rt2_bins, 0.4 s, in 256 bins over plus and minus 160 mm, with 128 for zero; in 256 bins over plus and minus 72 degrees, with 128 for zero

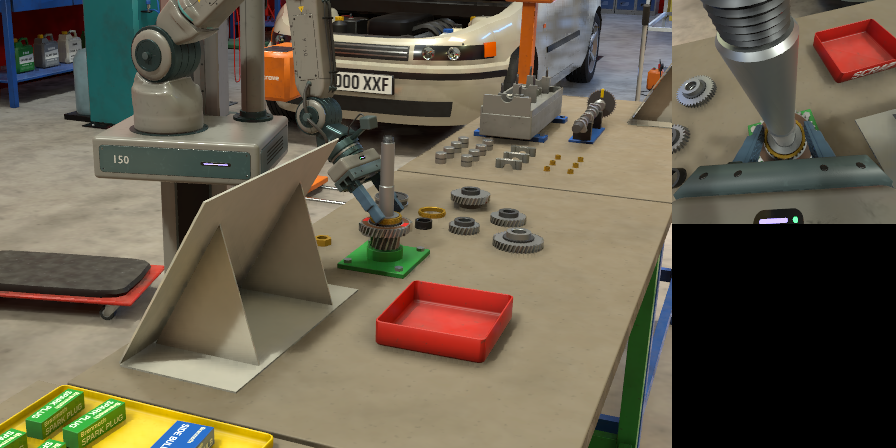R 298 493 899, 31 63 -71, 90 -44 0, 56. Base. Camera 2010 658 1420, -94 -14 -30, -15 99 1

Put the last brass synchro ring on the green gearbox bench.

0 128 128 137 128 128 128 157 128 128 128
